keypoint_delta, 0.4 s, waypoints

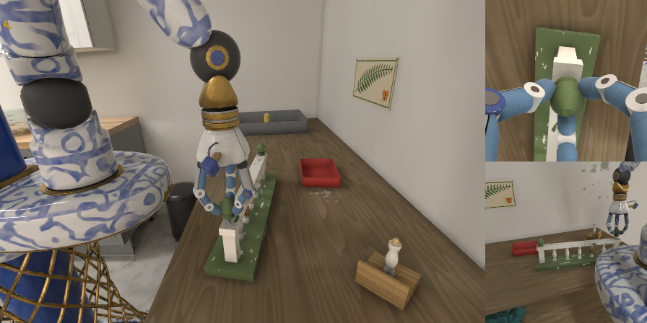R -41 244 388, 0 100 -1, -80 0 60, 24, tips 0 -19 146, 18 10 146, -16 10 146. Base. Camera 391, -2 38 93, 100 6 0

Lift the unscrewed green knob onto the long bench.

R500496500489500508511500492t500507497i490495496m510494496 B500499500
